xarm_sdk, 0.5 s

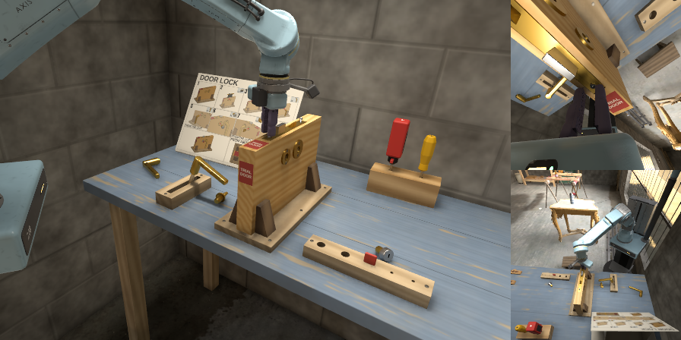R 673 -23 246, 0 0 -100, 11 -99 0, 16. Base. Camera 353 -684 486, 36 83 -42, 92 -38 5
arm.set_servo_cartesian([672.5, -22.7, 245.6, -179.9, 0.1, 6.6])
arm.set_gripper_position(185)
base.move(0.0, 0.0, 0.0)

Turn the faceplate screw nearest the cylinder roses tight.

arm.set_servo_cartesian([672.5, -23.3, 247.0, -180.1, 0.1, 69.2])
base.move(0.1, 0.0, 0.0)
